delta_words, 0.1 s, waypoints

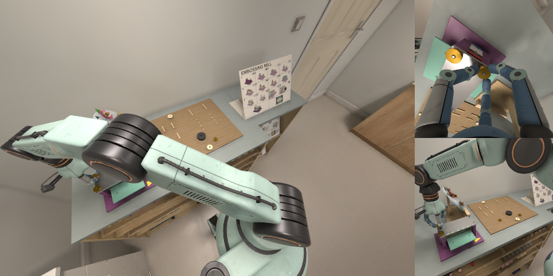R -475 568 201, 0 100 0, -61 0 80, 23, tips 0 -19 146, 18 7 146, -15 15 147. Base. Camera 691, 0 82 57, 100 0 0

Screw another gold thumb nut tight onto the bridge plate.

R down 1 near 1 cw 23 close 14t500510496i483499493m509479492 B500500500
